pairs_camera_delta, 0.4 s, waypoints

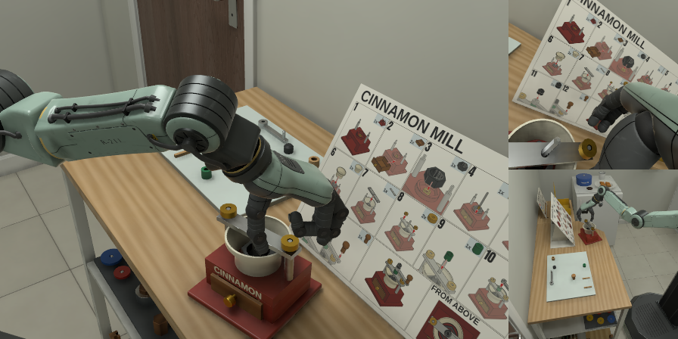R 52 97 795, 0 83 56, 95 -18 26, 70, tips 19 13 149, 30 101 150, 8 103 150, -14 49 79. Base. Camera 668, 0 -83 -55

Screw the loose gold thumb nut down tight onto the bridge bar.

position x=+1 y=+2 z=+1 rotation rx=+0.0 ry=+0.1 rz=+0.0 grip=-30 thumb thumb_x=+0 thumb_y=+15 thumb_z=+0 index index_x=+0 index_y=-17 index_z=+0 middle middle_x=+0 middle_y=-17 middle_z=+0 ring ring_x=+0 ring_y=+0 ring_z=+0 | base forward=+0 left=+0 turn_left=+0.0
